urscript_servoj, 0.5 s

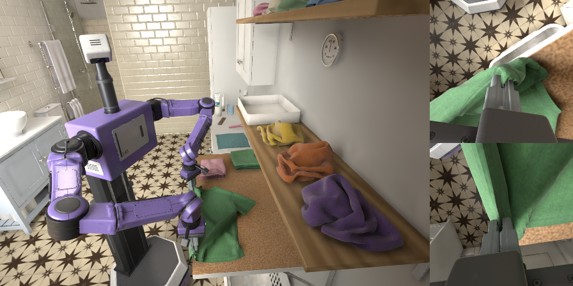R joints 81 46 80 96 -71 -89 -38, 512 -201 917, -1 0 -100, 90 43 0, 5. L joints 90 39 68 124 52 85 43, 354 95 921, 0 0 -100, 33 94 0, 3. Torso joints 839. Base. Camera 815 -671 1647, -35 81 -47, 93 38 -3
servoj([1.4183, 0.8023, 1.4043, 1.6702, -1.2416, -1.5605, -0.6656]) # right
rq_move(241) # right
servoj([1.5640, 0.6828, 1.1803, 2.1705, 0.9078, 1.4889, 0.7554]) # left
rq_move(246) # left
set_torso([0.839])
set_base([0.000, 0.000, 0.0000])

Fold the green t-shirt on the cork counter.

servoj([1.3788, 0.7584, 1.3915, 1.6047, -1.2918, -1.5055, -0.6977]) # right
rq_move(240) # right
servoj([1.5174, 0.6982, 1.1744, 2.1035, 0.8837, 1.4513, 0.7047]) # left
rq_move(243) # left
set_base([0.000, 0.000, 0.0001])
